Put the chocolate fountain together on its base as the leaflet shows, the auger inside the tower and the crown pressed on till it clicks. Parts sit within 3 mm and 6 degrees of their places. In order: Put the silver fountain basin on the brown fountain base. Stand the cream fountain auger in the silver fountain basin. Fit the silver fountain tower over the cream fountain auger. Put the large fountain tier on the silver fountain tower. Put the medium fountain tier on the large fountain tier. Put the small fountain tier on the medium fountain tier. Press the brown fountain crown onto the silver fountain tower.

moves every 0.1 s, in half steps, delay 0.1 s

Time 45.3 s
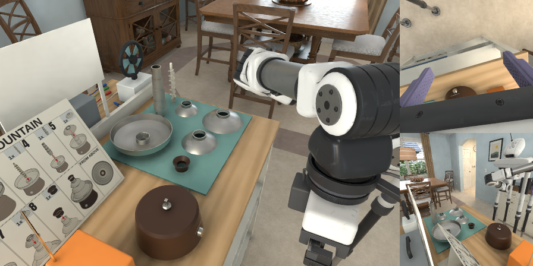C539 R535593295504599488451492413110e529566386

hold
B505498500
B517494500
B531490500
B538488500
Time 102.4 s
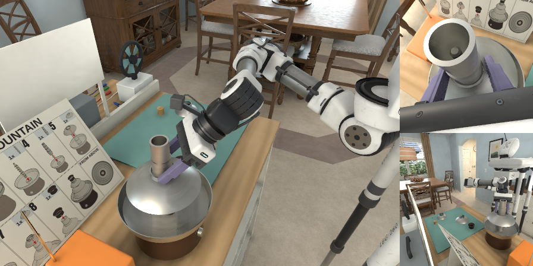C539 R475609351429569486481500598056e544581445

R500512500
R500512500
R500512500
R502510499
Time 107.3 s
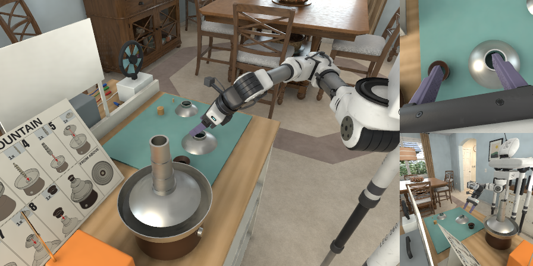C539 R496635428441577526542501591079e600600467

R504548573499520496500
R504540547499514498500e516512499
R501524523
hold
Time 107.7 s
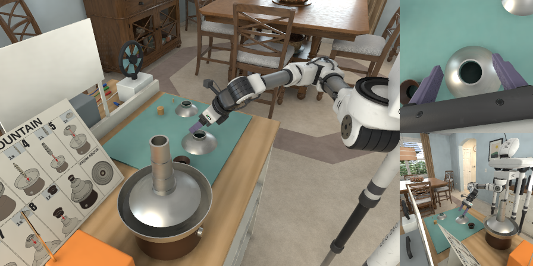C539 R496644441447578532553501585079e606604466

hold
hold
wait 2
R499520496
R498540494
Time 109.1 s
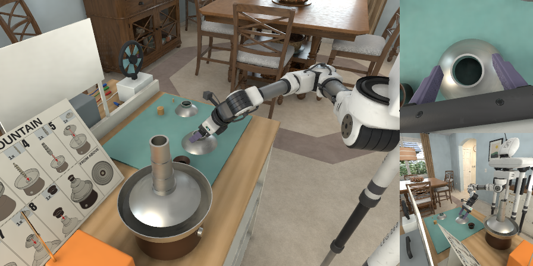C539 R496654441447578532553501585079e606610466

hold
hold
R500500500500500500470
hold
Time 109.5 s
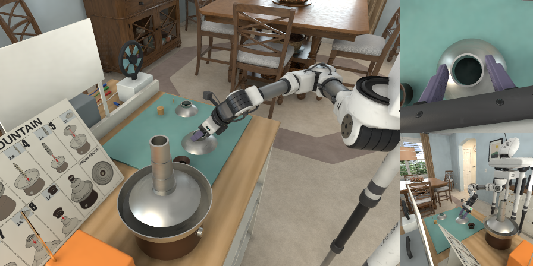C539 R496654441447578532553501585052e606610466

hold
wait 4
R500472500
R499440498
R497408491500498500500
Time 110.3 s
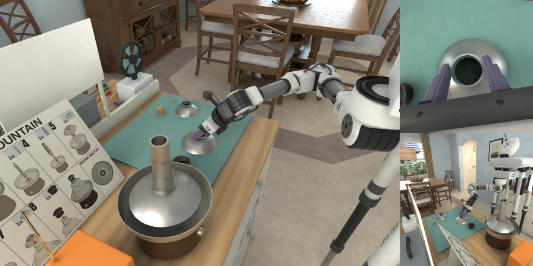C539 R496653441447578533553501585050e606609466

R496392482500496500500
R493384473500494500500
R491384463500492500500
R488388453500488500500
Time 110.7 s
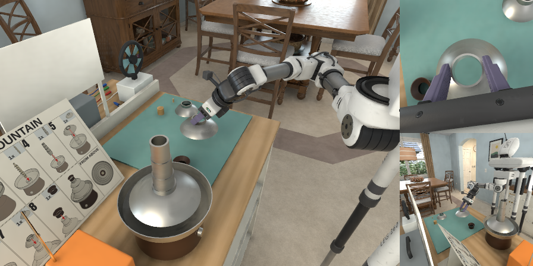C539 R496632438446578531551501586050e603598467

R485394444500486500500
R482398436500484500500
R482402428500482500500
R480408422500482500500
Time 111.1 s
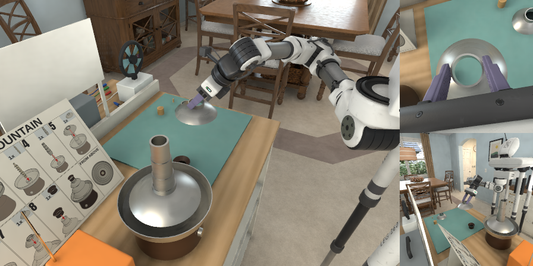C539 R493610427444578526543501590050e594586466

R480412418500480500500
R478418412500478500500
R477422408501478502500
R475426403501476502500
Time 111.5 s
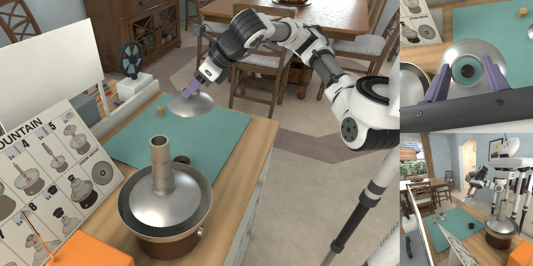C539 R489592410441579518530500595050e582574462

R476432398500474500500
R475438396498474501500
R474442393498474501500
R475450390500474500500e419480448
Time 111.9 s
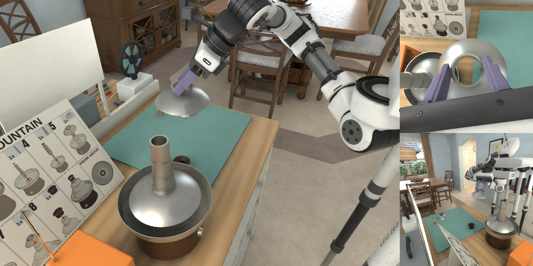C539 R484578390439579508513500599050e569564454

R474458386500472500500e407498443
R472472383499472503500e413500443
R471486385499472503500e428492444
R480516403501476502500
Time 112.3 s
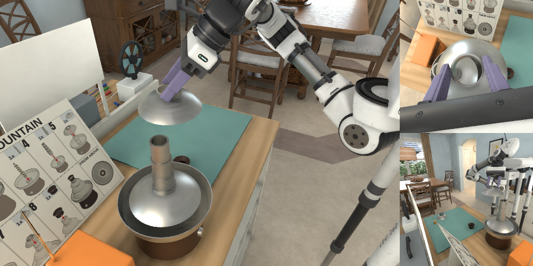C539 R478569367438579496494501600050e551561442

R484540427500482500500
R491552461500490500500
R495550487
R500532500
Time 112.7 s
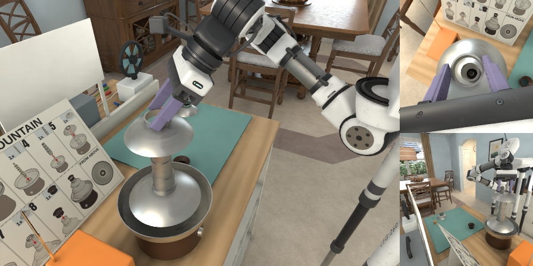C539 R475575351439578488481500598050e543562436

R501512502
hold
hold
R498514501
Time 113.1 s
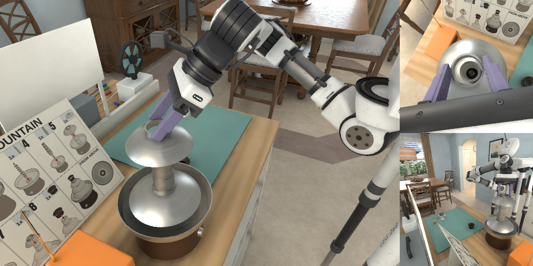C539 R475580351439578488481500598050e543563437

R496530501
R498546501
R501550502
R501552502
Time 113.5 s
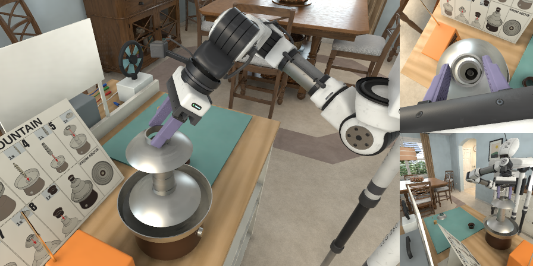C539 R474585351439578488481500598050e543566438

R500546500
R500530500
hold
hold
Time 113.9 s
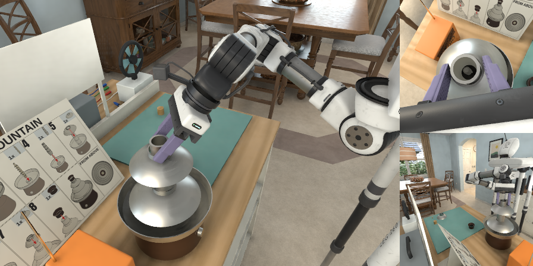C539 R474594351439578488481500598050e542570440

hold
R500502500
R500504500
R502508499
R502510499
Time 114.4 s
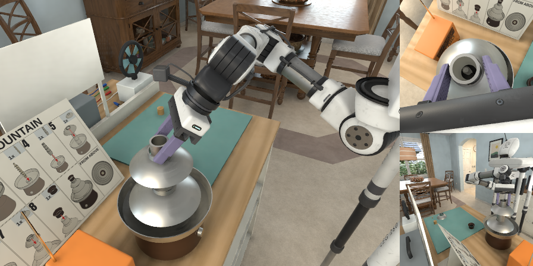C539 R474595351439578488481500598050e542570440

R500510500
R500506500
R500504500
R500504500e497512503
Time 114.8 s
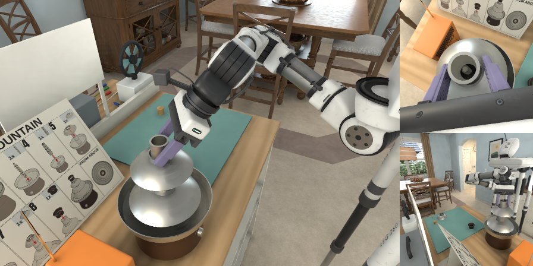C539 R474596351439578488481500598050e542571440

R500504500e497512503
R500504500e499508503
R500506500e501502502
R500508500
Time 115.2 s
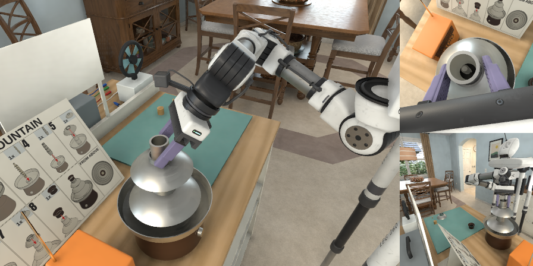C539 R474597351439578488481500598050e542572440

R500510500
R500512500
R500512500
R500512500
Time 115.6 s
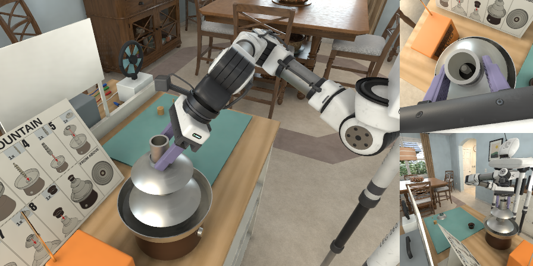C539 R474599351439578488481500598050e542573440

R500512500
R500512500
R502512499
R502512499
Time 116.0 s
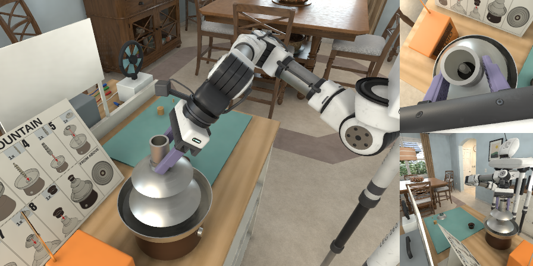C539 R474602351439578488481500598050e542574441

R500512500
R498512501
R500512500
R500510500
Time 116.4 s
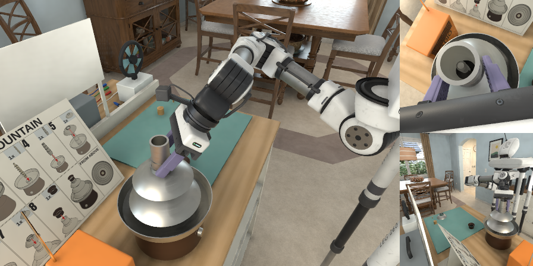C539 R474605351439578488481500598050e542575441

R500510500
R500512500
R501512502
hold
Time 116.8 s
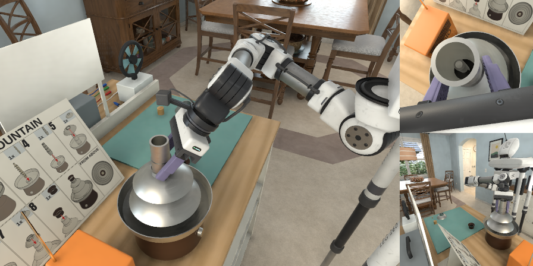C539 R474607351439578488481500598050e541576441

R500500500
hold
hold
hold
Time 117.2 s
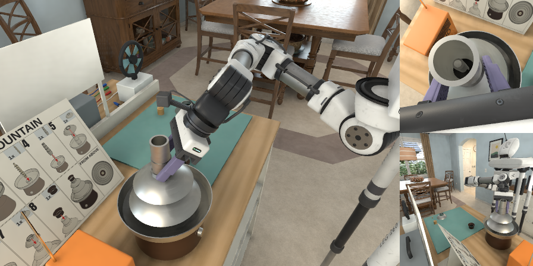C539 R474607351439578488481500598050e541576441

hold
hold
R500500500500500500529
hold
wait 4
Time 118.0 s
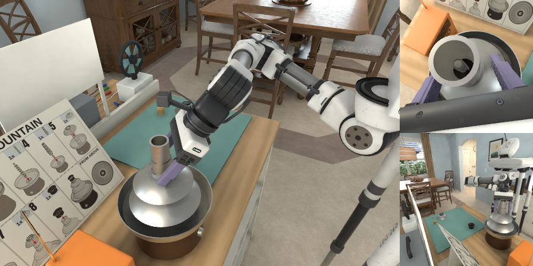C539 R474607351439578488481500598079e541576441

hold
hold
R523486505
R548472511
R562464515
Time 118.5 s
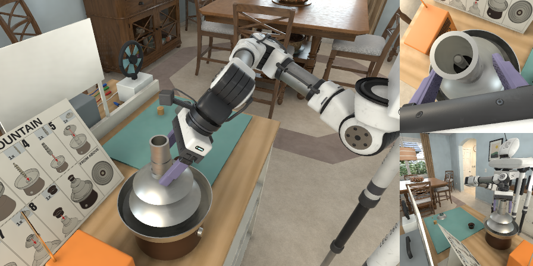C539 R477606352439578488481500598079e542576442

R559466518
R546480541499506498500
R532496567499512498500
R519510597501518497500
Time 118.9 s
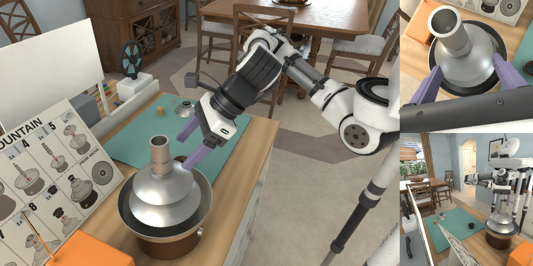C539 R488600358439578489483501599079e550573447

R509518613501522496500
R503524620501524496500
R499526621501524496500
R497528621501524497500
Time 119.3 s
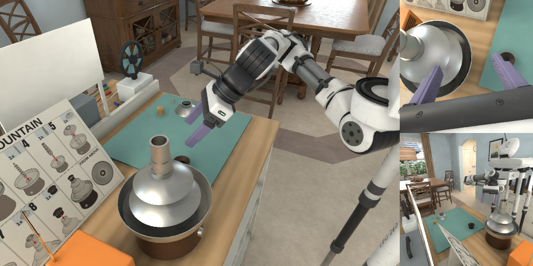C539 R490604381440580498498501600079e565579457

R497528621501524497500
R497530620501524496500e568538525
R495532620499526496495
R494532618499526496500
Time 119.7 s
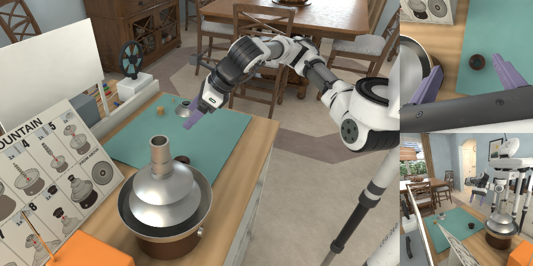C539 R489610405442581508515501599079e580586464

R494532618501524497500
R494532618501524497500
R493534616499524498500
R493534616499524498500
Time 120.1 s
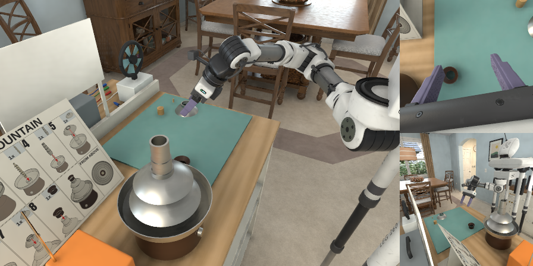C539 R488617430446582518532501595074e591592466

R493536616499524498500
R493536616499524496500
R493538615499524496500
R492538613499524498500
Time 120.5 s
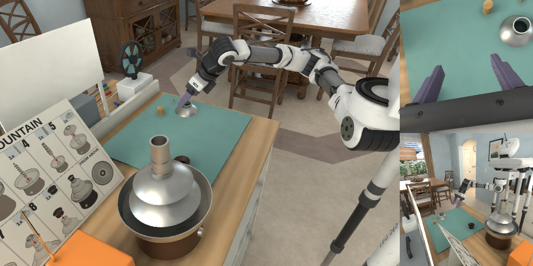C539 R486624453452584525547501588074e597596467

R492540613499524498500
R492542613499522498500
R490546611499522498500
R491550609499522498500
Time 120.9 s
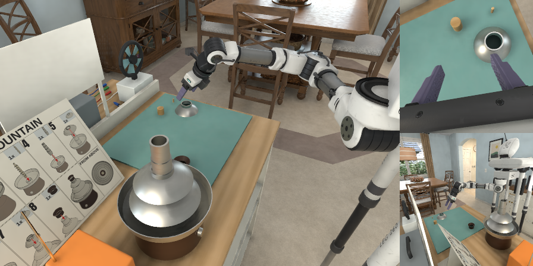C539 R485633476458585531561501580074e598600467

R490552601499522498500
R494550576500516500500
R495544548500510500500
R497528522
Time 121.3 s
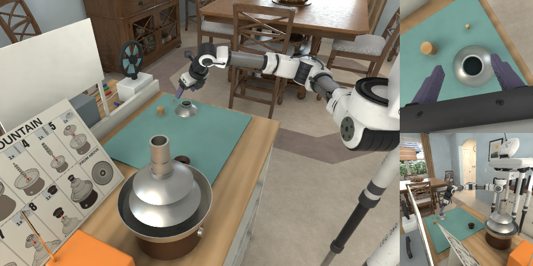C539 R483643495463586536570501571074e594604466

hold
hold
hold
hold
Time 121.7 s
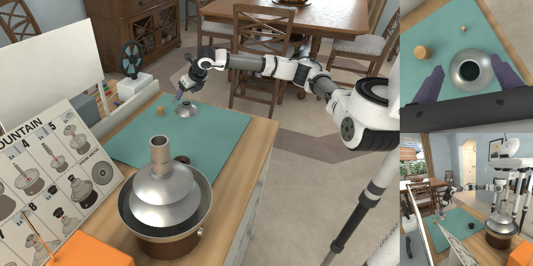C539 R483646496464586536571500570074e593605466

R500500500
R500510500
R501530497
R501548497
R501552497500502500500
R500538500
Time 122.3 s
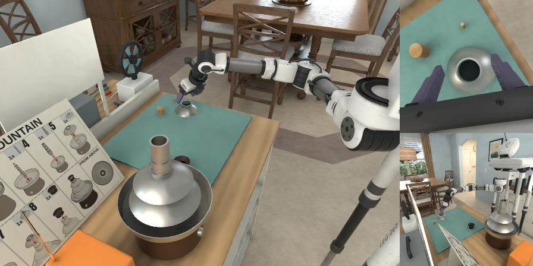C539 R483651496464586536571500570074e594608466

R500520500
hold
hold
R500498500500500500460
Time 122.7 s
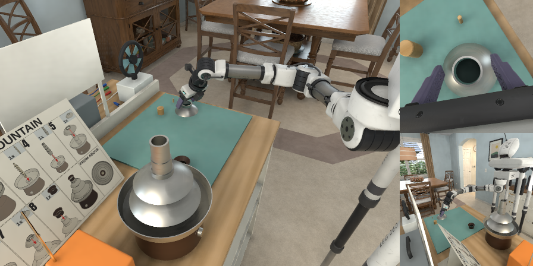C539 R483656496464586537572500570074e594611466

R500498500500500500460
R500500500500500500460
R500500500
R500500500500500500467
hold
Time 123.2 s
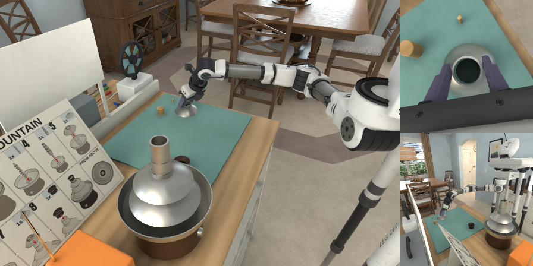C539 R483656496464586537572500570046e594611466

hold
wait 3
R501472496500498500500
R501442489
R498416469500494500500
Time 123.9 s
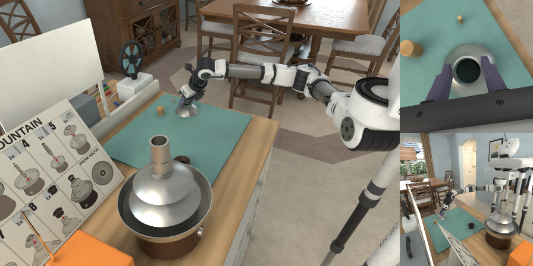C539 R483655496464586537572500570045e594610466

R496408444500488500500
R494410422500484500500
R494414413500484500500
R493420407500482500500
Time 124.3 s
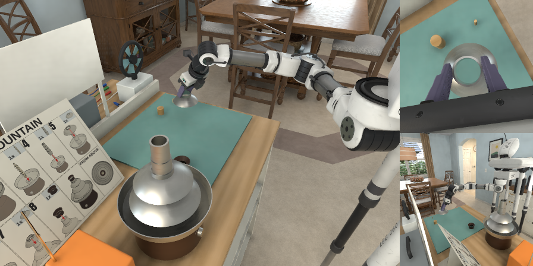C539 R483637486461586534566500575045e594601466

R492424403500480500500
R492428401497480499500e482470498
R493430399497480499500
R493432399500480500500
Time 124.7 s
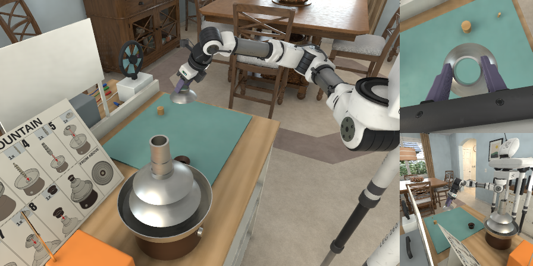C539 R481621467457585529556500583045e592593466

R491434395500480500500
R491434395500480500500
R493436394500478500500
R493438394500478500500
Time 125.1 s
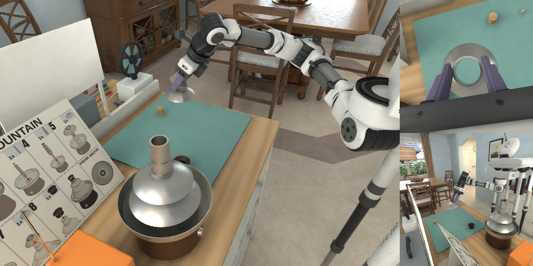C539 R480607446453586522544500590045e586586465

R493440393500478500500
R492442391500478500500
R492444391498478501500
R494446390497478499500e444466473
